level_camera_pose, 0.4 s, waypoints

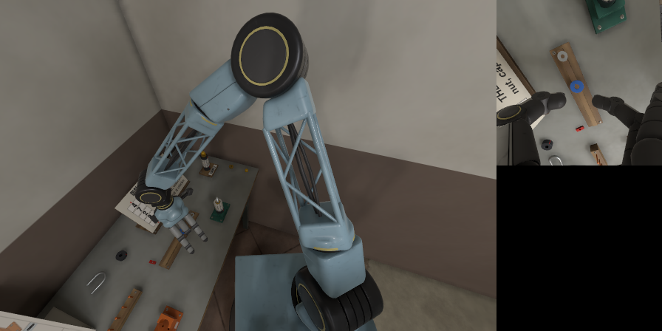R -277 736 309, 2 100 0, 72 -1 -70, 41, tips 0 -33 158, 30 125 157, 0 31 160, -30 124 157. Base. Camera 820, 0 76 65, 100 0 0
R431684327502600500572499430041t500500500i500500500m500500500r500500500 B500500500

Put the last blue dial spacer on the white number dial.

R429696326500600500583500445041
